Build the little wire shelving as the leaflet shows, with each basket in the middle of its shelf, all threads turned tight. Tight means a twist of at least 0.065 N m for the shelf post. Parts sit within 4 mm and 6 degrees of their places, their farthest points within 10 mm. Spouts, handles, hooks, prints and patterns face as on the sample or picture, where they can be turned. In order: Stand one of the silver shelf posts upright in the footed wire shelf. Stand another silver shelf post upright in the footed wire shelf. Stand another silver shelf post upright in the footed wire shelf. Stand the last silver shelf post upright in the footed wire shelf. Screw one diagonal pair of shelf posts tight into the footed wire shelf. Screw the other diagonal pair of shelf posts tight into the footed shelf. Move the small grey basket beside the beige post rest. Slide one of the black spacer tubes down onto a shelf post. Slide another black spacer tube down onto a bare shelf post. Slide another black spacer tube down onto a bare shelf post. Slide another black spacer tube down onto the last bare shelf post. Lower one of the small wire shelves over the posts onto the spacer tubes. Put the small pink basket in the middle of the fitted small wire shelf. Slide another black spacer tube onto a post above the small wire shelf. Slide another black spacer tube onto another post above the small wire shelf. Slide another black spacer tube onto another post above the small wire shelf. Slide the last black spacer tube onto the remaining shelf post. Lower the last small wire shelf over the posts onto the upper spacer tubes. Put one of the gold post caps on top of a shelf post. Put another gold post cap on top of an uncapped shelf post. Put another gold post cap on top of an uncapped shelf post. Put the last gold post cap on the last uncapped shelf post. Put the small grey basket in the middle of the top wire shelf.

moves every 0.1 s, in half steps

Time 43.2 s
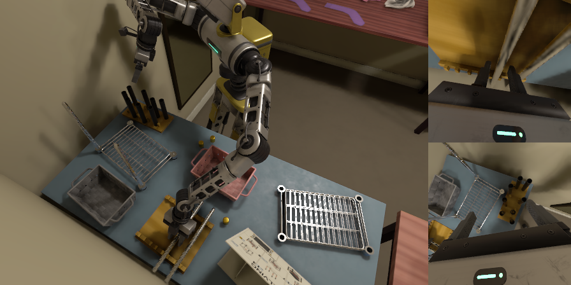C555 R413660451450587496493500600110e413613520 L453740302474588460584500445038e523655352

L500504500
hold
L500500500500500500471
hold
hold
hold
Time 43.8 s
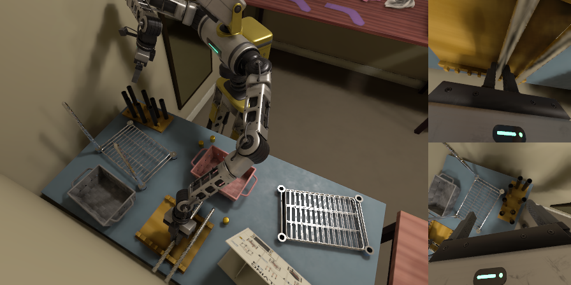C555 R413660451450587496493500600110e413613520 L453741302474588460584500445015e523655352

hold
hold
L500484500
L500466500
L501448502502498499500
L499442511504496499500e517468495
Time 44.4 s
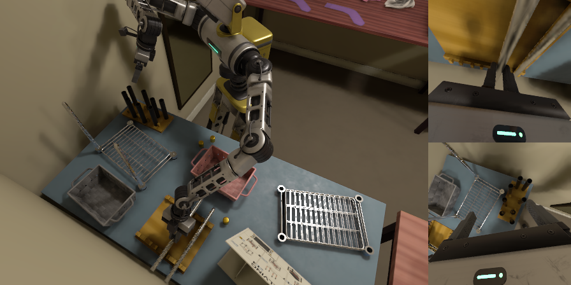C555 R413660451450587496493500600110e413613520 L453734303474588461584500446016e526652351

L495444535511490501500e513468494
L488452562520482503500e512474497
L482460584526474503500e504480499
L477470600530468504500e498484501
L472476606531466508500e492488500
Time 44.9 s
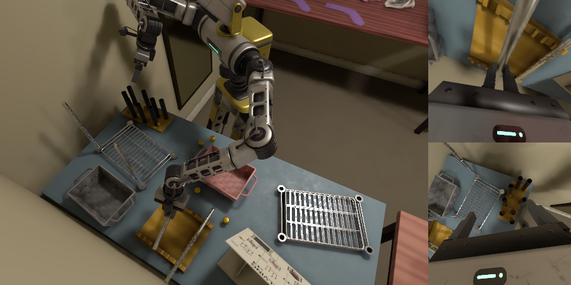C555 R413660451450587496493500600110e413613520 L449721324478594475594513468016e528646350

L469478604532466510500e490494501
L467478603534466509500e484494501
L463478604534466509500
L459478603532468512500
L458478601530468512500
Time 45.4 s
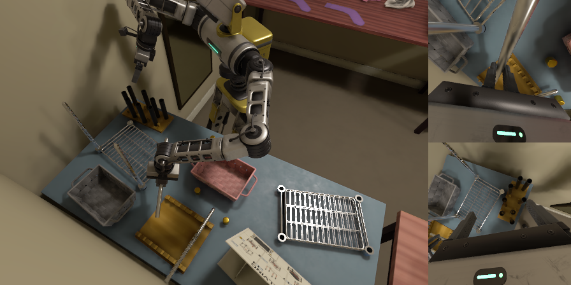C555 R413660451450587496493500600110e413613520 L439715353473596497596527505016e524644351

L456476600530468512500
L454476601533468513500e474496503
L451474597531470514500
L450472595531472514500
L446474596531474514500
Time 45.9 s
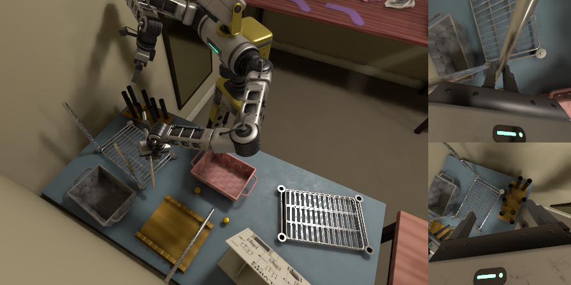C555 R413660451450587496493500600110e413613520 L426709377461591513587532538016e516644352

L446474594532476516500
L445474593532480516500e460508513
L443474593531482514500e457506516
L441474592531484514500e452512520
L441476592531488514500e452516522
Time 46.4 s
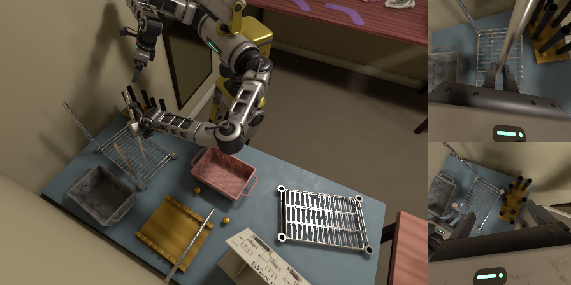C555 R413660451450587496493500600110e413612520 L410701403445578530573528563016e505647356

L443478591532492512500e449522527
L441478592532496512500e449526531
L441482594532502512500e448530536
L441488594532506510500
L443496593529510506500
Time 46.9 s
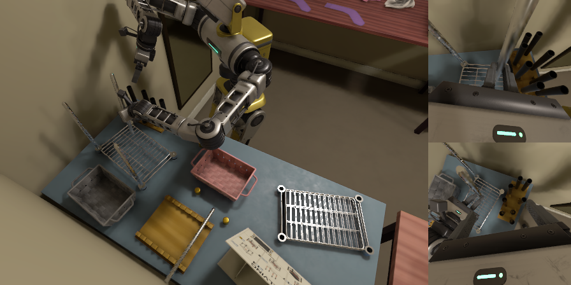C555 R413660451450587496493500600110e413613520 L392697432438558553571512570016e490655366

L447502592528514502500
L455514582523516500500
L463524567516516499500
L479528543510512499500
L491526521506506500500
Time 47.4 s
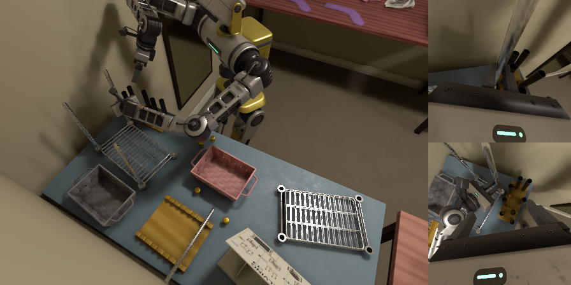C555 R413660451450587496493500600110e413613520 L383701450446548569579501562016e479670383

L498516507
hold
hold
hold
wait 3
L498510501
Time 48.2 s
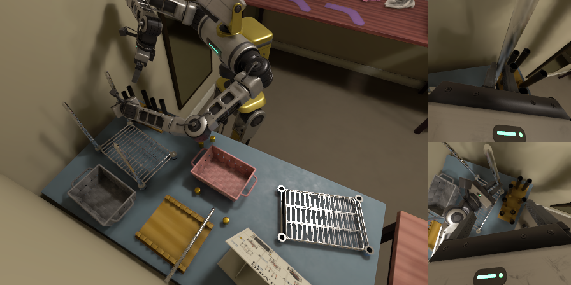C555 R413660451450587496493500600110e413613520 L382703450446547570579500561016e478672384

L498522499
L500526500
L500522500e497506505
L500514500
L499506498
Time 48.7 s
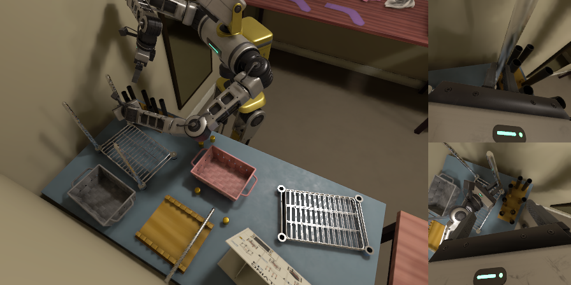C555 R413660451450587496493500600110e413613520 L382708451446547570579500561016e478674386

hold
hold
L500500500500500500500
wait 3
L500500500500500500522
hold
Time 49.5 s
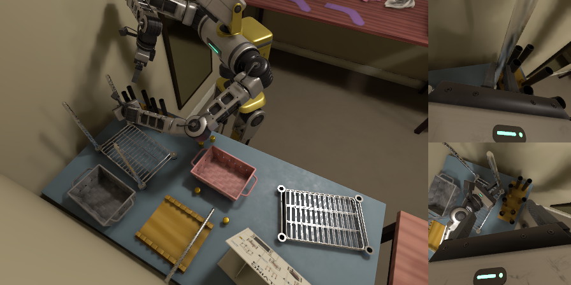C555 R413660451450587496493500600110e413613520 L382708451446547570579500561034e478674386

hold
hold
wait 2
L509496487
L518490474
L528480461498500501500
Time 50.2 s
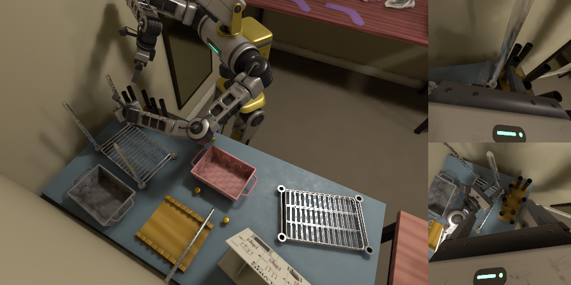C555 R413660451450587496493500600110e413613520 L385706447446547570579500561038e480673383

L536472450496502501500
L543472434490502503500e545472437
L550474419483500507500e554466433
L551480410477502509500e561466437
L551488409474504510500e561466445
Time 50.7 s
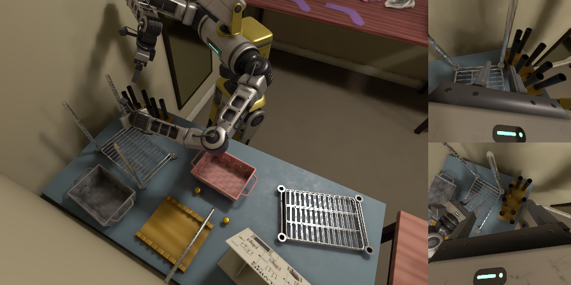C555 R413660451450587496493500600110e413613520 L396700428444553564579511560038e494666366

L550494405467504509500
L551496402465504510500
L551496402463504510500
L549498403461506509500
L549500403460508507500e559470475
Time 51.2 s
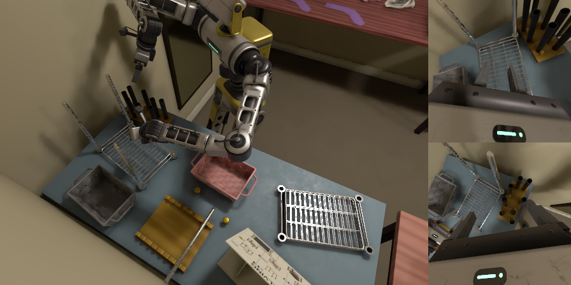C555 R413660451450587496493500600110e413613520 L412698399441568544579540546038e512658355

L549504401458508506500e560472479
L548506399455510504500e558476484
L548504399457510502500e552476487
L548504399457510502500
L551506400456512500500
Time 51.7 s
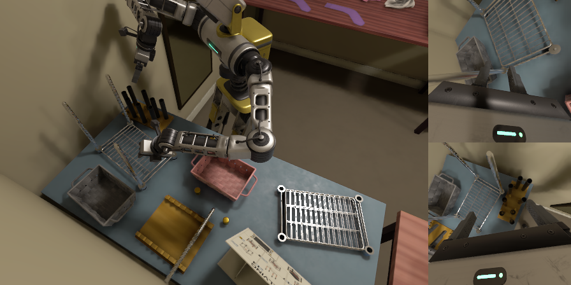C555 R413661451450587496493500600110e413613520 L424700373441578521581555521038e528651350

L551508400455512496500
L548508399455512496500
L548508399455514494500
L550510398454514492500
L550512398455514490500e532488501
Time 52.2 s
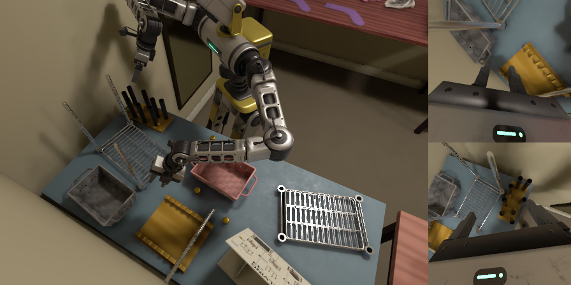C555 R413660451450587496493500600110e413613520 L440702342446584490584551482038e540649350

L550514398457512487500
L550514398459512487500
L551518400460514484500
L551520400460514482500
L551526402459512480500
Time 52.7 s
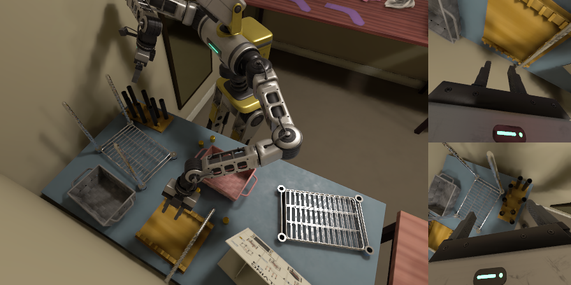C555 R413660451450587496493500600110e413613520 L454707314456582463586526455038e547648351

L548534407463510479500
L544542413467510480500
L534552430475508484500
L526558451482506488500
L513550473490502495500
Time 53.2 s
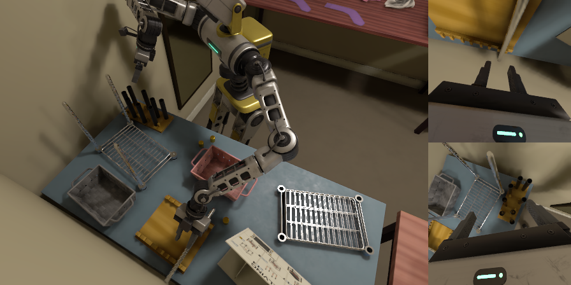C555 R413660451450587496493500600110e413613520 L464721295465577447584501445038e546652351

L505534488496500499500e485504498
L501518498
hold
hold
hold
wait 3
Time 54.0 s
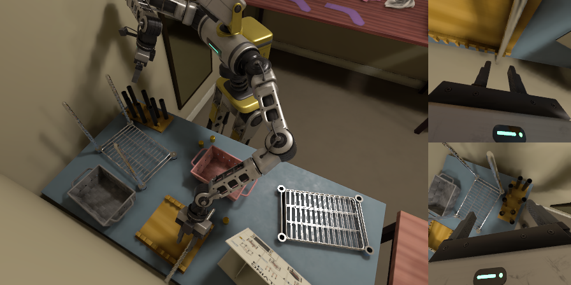C555 R413660451450587496493500600110e413613520 L465724294465577446584500445038e544652351

L500514500
L502530501
L502546501
L502552499
L500548500
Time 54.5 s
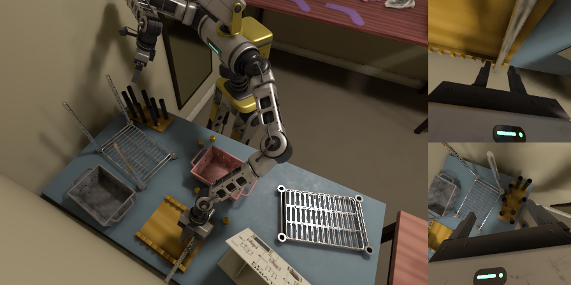C555 R413660451450587496493500600110e413613520 L465734295465577446584500445038e541655351

L500538500
L500530500
L500522500
L501512502
hold
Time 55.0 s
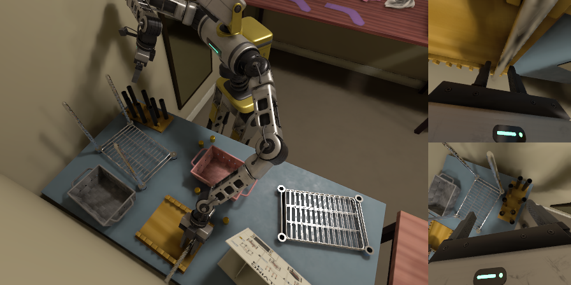C555 R413660451450587496493500600110e413613520 L465741295465577446584500445038e539659351

hold
L499498498499500498472
hold
L500500500
hold
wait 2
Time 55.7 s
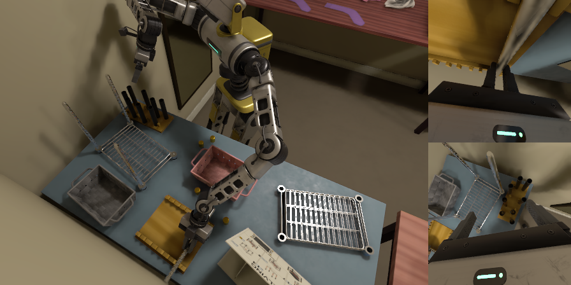C555 R413660451450587496493500600110e413613520 L465740295465577446584499445016e538659351

L500484500
L500466500
L500446500
L498434507502498501500
L496424522509498502500
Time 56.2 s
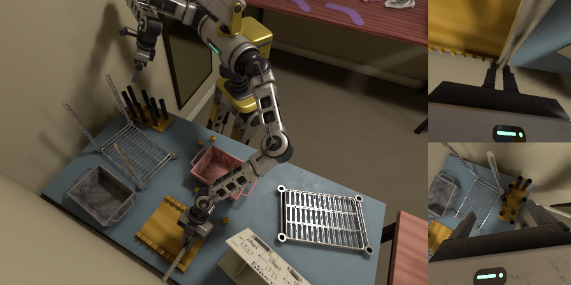C555 R413660451450587496493500600110e413613520 L465730295465577446584500446016e543654351

L491418540516498499500
L485424563529496498500
L482434582537496498500
L479444593541494497500
L479452600545492496500
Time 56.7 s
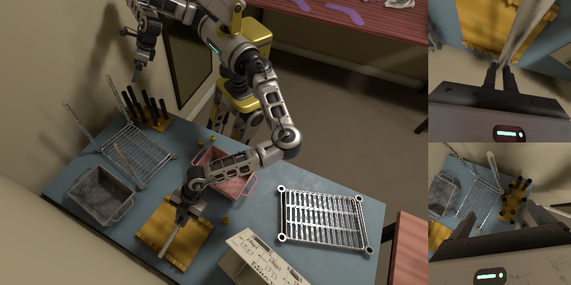C555 R413660451450587496493500600110e413613520 L461710313468589468586513451016e547648351

L476458607548492493500
L477462609549492490500e469484494
L477464610549490488500
L477466610549490488500
L476470613550490486500
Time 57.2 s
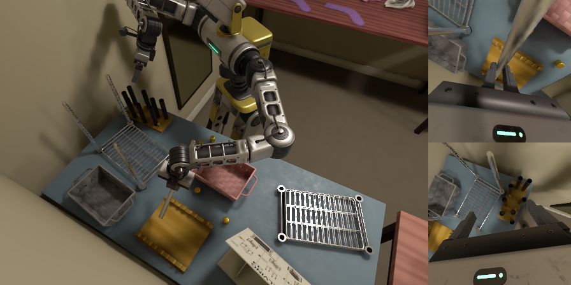C555 R413660451450587496493500600110e413613520 L455699343477597508591524467016e539645350

L477472615549490484500
L477474615548490480500
L478476612548490480500e449502502
L478482612548490478500e447504505
L478486612545492477500e446510507
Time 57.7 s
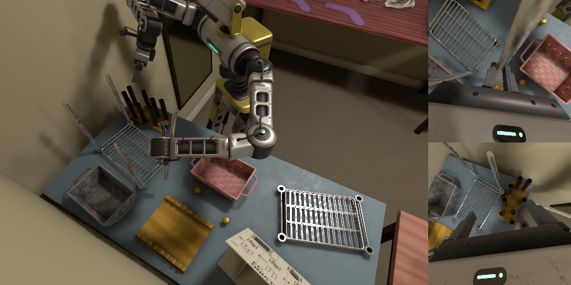C555 R413660451450587496493500600110e413613520 L449693374492586550598517487016e525646350

L480498612543494475500
L480512604541494476500
L484532582532496482500
L489546555521498488500
L496544528512498492500
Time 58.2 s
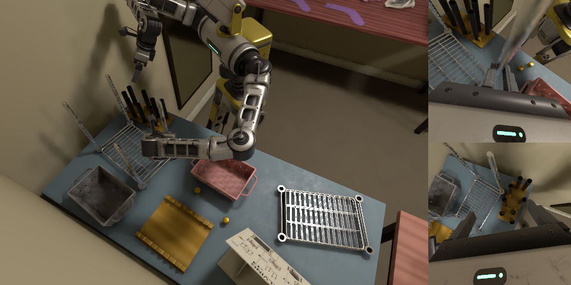C555 R413660451450587496493500600110e413613520 L444698399504566575600501494016e513654354

L499534511
L499520502
hold
hold
hold
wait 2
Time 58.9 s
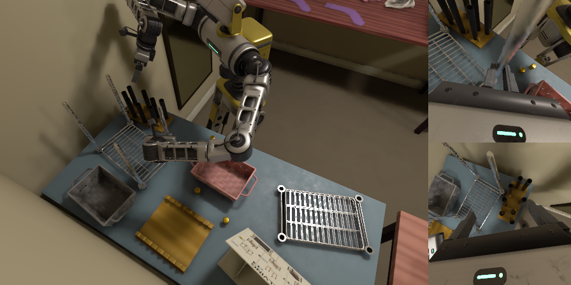C555 R413660451450587496493500600110e413613520 L443703400504564576600500495016e512657354

hold
L502510499
L504522499e502504501
L502526499502500499500e499504502
L500522500
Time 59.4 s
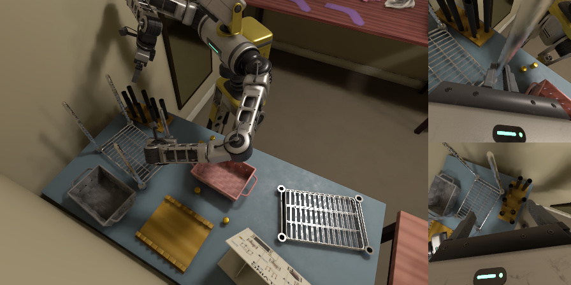C555 R413660451450587496493500600110e413613520 L444707400504564577600500494016e512658355

L500514500
hold
hold
hold
L500500500500500500500
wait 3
L500500500500500500522
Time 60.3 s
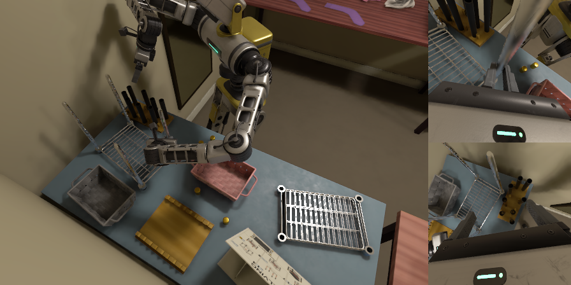C555 R413660451450587496493500600110e413613520 L444708400505564577600499495016e512658355

hold
hold
hold
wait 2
R488500501504488501500 L501494487
R475498501511472503500 L501484473
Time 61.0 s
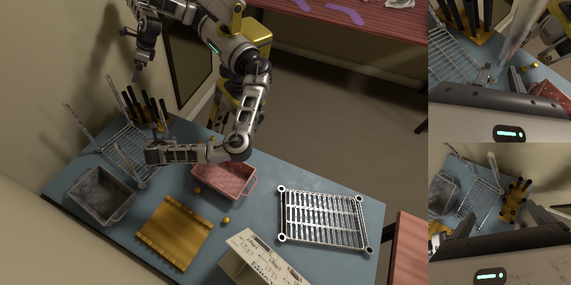C555 R412660451450587496489499599110e413613521 L444707399505564577600499495038e512658355

R471496502520452505500 L499468461498498499500
R472496504527434507500 L499454452493494491500
R474496503534422509500 L502436448484480473500
R474498503539416512460e501502531 L504424447477466457500e498440494
R476498503541412511460e502502529 L503424451471452450500e499434496
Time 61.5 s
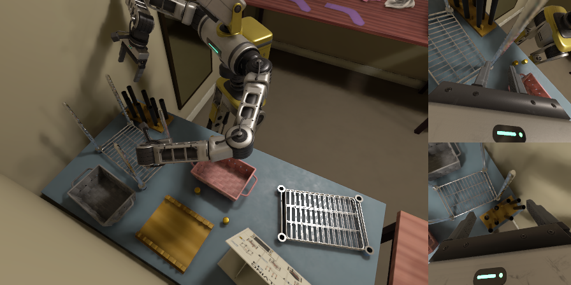C555 R405659452449585487434472570110e413615529 L444693386506571570598481511038e512649353

R478498502543412511460e501504525 L499430459469442449494e498438501
R478500502545412510460e501506518 L493438467469436451500
R477498500545412512462e502504514 L488446472470430454500
R477498500545412510500e501504510 L485454477473426458500
R477498500546412508500e499504504 L482458480476424461500
